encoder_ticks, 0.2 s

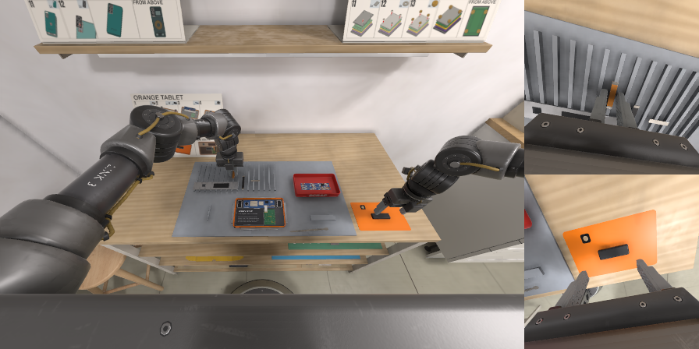R joints 98 66 -124 109 -64 -5 -50, 415 -472 80, 0 0 -100, 1 -100 0, 86. L joints 84 2 -122 49 -61 15 -37, 634 136 24, 1 1 -100, 1 -100 0, 17. Torso joints 780. Base. Head 0 52. Camera 125 0 668, 61 0 -79, 0 -100 0
3159,2798,638,3286,1324,1986,1481,86,3001,2069,659,2600,1356,2221,1628,17,780,0,0,2048,2048,2640

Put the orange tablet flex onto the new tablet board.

3159,2798,638,3286,1324,1986,1481,86,3001,2069,659,2598,1356,2222,1627,14,780,0,0,2048,2048,2640
